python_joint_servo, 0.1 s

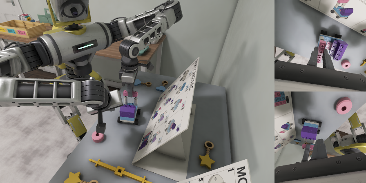R joints 110 42 -114 107 -41 64 79, 354 -70 144, -35 49 -80, -56 -79 -24, 0. L joints 115 28 -109 125 -75 72 -54, 314 67 119, 0 0 -100, 58 -82 0, 15. Torso joints 308. Base. Camera 744 -332 574, -55 57 -61, 72 70 0
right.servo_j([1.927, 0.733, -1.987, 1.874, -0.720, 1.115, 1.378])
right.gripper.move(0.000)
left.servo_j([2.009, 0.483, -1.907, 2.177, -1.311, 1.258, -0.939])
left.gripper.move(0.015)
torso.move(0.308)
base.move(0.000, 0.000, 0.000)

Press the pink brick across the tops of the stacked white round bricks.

right.servo_j([1.885, 0.668, -1.982, 1.835, -0.650, 1.061, 1.492])
left.gripper.move(0.000)
